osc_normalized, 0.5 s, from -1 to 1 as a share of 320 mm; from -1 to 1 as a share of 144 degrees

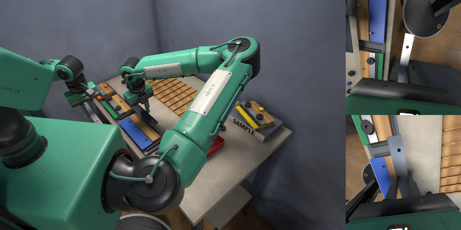R 473 -54 82, 1 0 -100, 77 -64 1, 31. L 406 146 118, 0 0 -100, -77 64 0, 21. Base. Camera -114 -359 652, 70 21 -68, 21 -97 -9

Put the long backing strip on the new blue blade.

[-0.200, 0.025, -0.029, 0.000, 0.000, 0.000, 0.60, 0.000, 0.000, 0.000, 0.000, 0.000, 0.000, 0.78, 0.000, 0.000, 0.000]
